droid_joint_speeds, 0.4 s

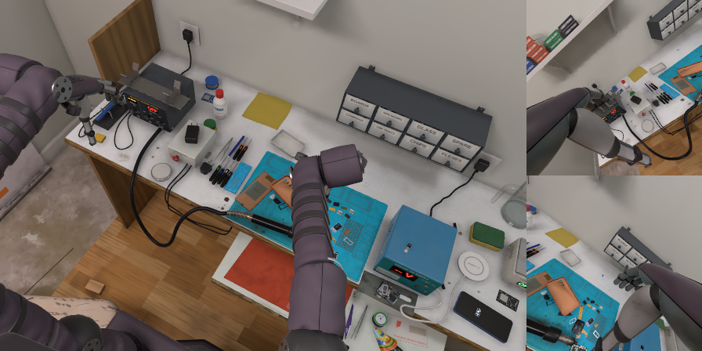R joints -29 20 -10 94 -38 42 37, 660 -141 1079, 0 0 -100, 100 0 0, 114, tips 15 -24 137, 21 109 141, 4 109 141, -13 110 136, -28 111 118. L joints 7 -11 1 96 -14 56 -9, 476 417 1172, 0 0 -100, -100 0 0, 112, tips 40 9 141, 22 -121 137, 4 -115 141, -13 -113 135, -28 -111 118. Torso joints 440. Camera 75 -186 1932, 51 21 -84, 46 -89 6

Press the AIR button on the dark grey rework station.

[0.00, 0.00, 0.00, 0.00, 0.00, 0.00, 0.00, 0.00, 0.000, 0.000, 0.000, 0.000, 0.000, 0.000, 0.000, 0.000, 0.000, 0.000, 0.000, 0.000, 0.000, 0.000, 0.000, 0.00, 0.00, 0.00, 0.00, 0.00, 0.00, 0.00, 0.74, -0.006, -0.234, -0.124, 0.007, -0.057, -0.043, 0.000, -0.091, -0.046, -0.011, -0.089, -0.046, -0.027, -0.048, -0.042, 0.000]
